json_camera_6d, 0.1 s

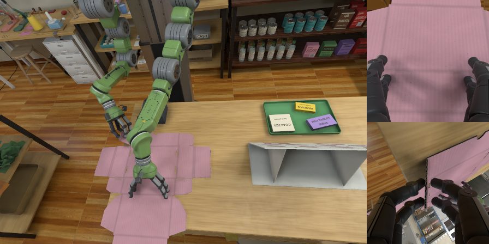R -291 65 953, 43 89 15, 79 -29 -53, 7, tips 18 -11 147, 18 12 146, -18 13 146, -18 -13 146. L -144 297 801, 8 93 35, -99 3 15, 126, tips 19 74 146, 18 -74 147, -18 -74 147, -18 74 147. Base. Camera 829, -14 -54 -83
{"right": {"position": [-0.291, 0.065, 0.953], "rotation": [0.432, -0.346, 0.833, 0.795, -0.291, -0.533], "gripper": 0.007, "thumb": [0.018, -0.011, 0.147], "index": [0.018, 0.012, 0.146], "middle": [-0.018, 0.013, 0.146], "ring": [-0.018, -0.013, 0.146]}, "left": {"position": [-0.144, 0.297, 0.801], "rotation": [-0.128, 0.363, -0.923, -0.988, 0.029, 0.148], "gripper": 0.126, "thumb": [0.019, 0.074, 0.146], "index": [0.018, -0.074, 0.147], "middle": [-0.018, -0.074, 0.147], "ring": [-0.018, 0.074, 0.147]}, "base": [0.000, 0.000, 0.000]}

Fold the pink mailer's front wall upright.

{"right": {"position": [-0.291, 0.067, 0.953], "rotation": [0.432, -0.348, 0.832, 0.794, -0.290, -0.534], "gripper": 0.000, "thumb": [0.018, -0.006, 0.147], "index": [0.018, 0.007, 0.146], "middle": [-0.018, 0.009, 0.146], "ring": [-0.018, -0.009, 0.146]}, "left": {"position": [-0.140, 0.303, 0.819], "rotation": [-0.127, 0.378, -0.917, -0.989, 0.027, 0.148], "gripper": 0.126, "thumb": [0.019, 0.074, 0.147], "index": [0.018, -0.074, 0.147], "middle": [-0.018, -0.050, 0.152], "ring": [-0.018, 0.056, 0.152]}, "base": [0.000, 0.000, 0.000]}
